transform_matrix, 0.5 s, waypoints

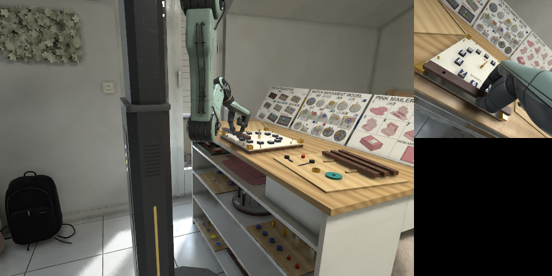R 385 284 80, 0 -1 -100, 100 -4 0, 7, tips 20 37 148, 22 73 149, 8 54 76, -13 51 67. Base. Camera -231 -804 371, 37 90 -25, 93 -38 0
matrix: 0.039 0.999 -0.004 0.385 0.999 -0.039 -0.006 0.284 -0.006 -0.004 -1.000 0.080; gripper: 0.007; thumb: 0.020 0.037 0.148; index: 0.022 0.073 0.149; middle: 0.008 0.054 0.076; ring: -0.013 0.051 0.067
base: 0.000 0.000 0.000

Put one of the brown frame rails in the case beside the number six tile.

matrix: 0.038 0.999 -0.004 0.384 0.999 -0.038 -0.003 0.285 -0.003 -0.004 -1.000 0.074; gripper: 0.000; thumb: 0.023 0.055 0.143; index: 0.024 0.057 0.144
base: 0.000 0.000 0.001
